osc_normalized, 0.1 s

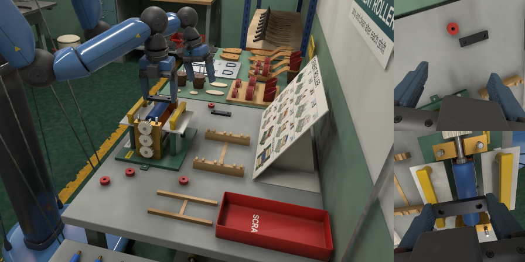R 440 40 1030, 3 2 -100, -100 0 -3, 79. L 509 313 987, 27 -1 -96, 86 -44 25, 92. Base. Camera 745 -787 1467, -18 82 -54, 97 24 3

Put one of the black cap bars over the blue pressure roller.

[-0.021, 0.150, -0.007, -0.006, 0.013, -0.007, -0.40, 0.022, 0.075, -0.056, -0.051, -0.010, 0.177, -0.95, 0.000, 0.000, 0.000]
